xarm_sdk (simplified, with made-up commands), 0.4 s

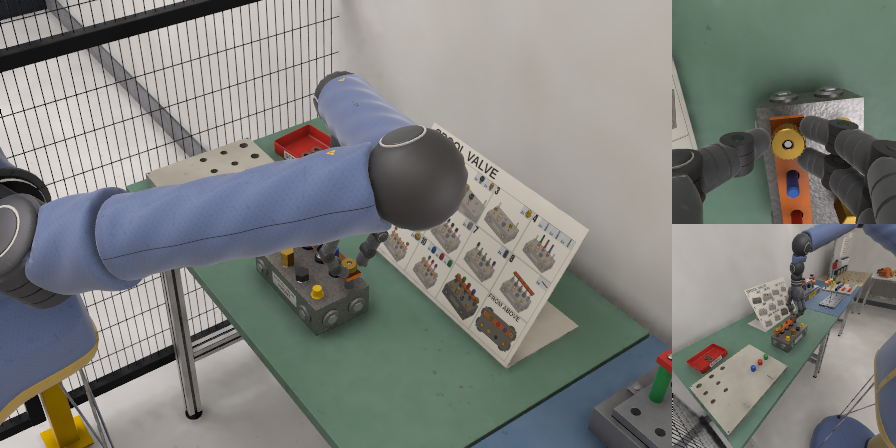R 618 -307 114, 0 0 -100, -96 29 0, 23, tips 0 -23 177, 15 23 178, -15 23 178. Base. Camera -191 -1191 1174, 51 59 -63, 75 -66 0
arm.set_servo_cartesian([618.1, -307.1, 113.8, -179.8, 0.1, -106.9])
arm.set_gripper_position(130)
arm.move_thumb(0.0, -23.0, 176.5)
arm.move_index(15.2, 22.6, 177.7)
arm.move_middle(-15.2, 23.2, 177.6)
base.move(0.0, 0.0, 0.0)

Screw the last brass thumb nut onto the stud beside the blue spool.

arm.set_servo_cartesian([591.6, -314.3, 116.3, -179.8, 0.1, -106.9])
arm.set_gripper_position(144)
arm.move_thumb(0.0, -29.2, 176.5)
arm.move_index(15.2, 27.8, 177.7)
arm.move_middle(-15.2, 27.9, 177.6)
